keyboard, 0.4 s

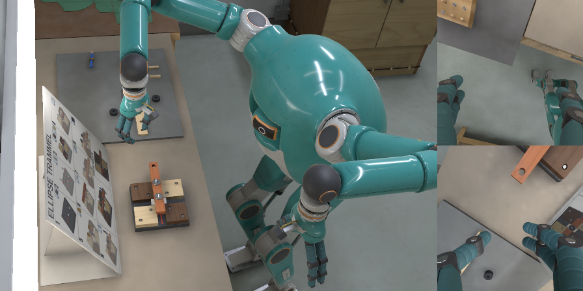R -116 1240 1186, 1 100 0, -63 1 -78, 45, tips 0 -36 146, 12 26 147, -12 25 147. L 274 1101 729, 0 100 0, -46 0 89, 126, tips 0 75 145, 12 -74 147, -12 -74 147. Base. Camera 1339, 7 73 68, 100 -9 0

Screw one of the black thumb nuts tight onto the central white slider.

R> a23 f3 w45 q13 x15 thumb 0 4 -1 index 0 -3 -1 middle 0 -3 0
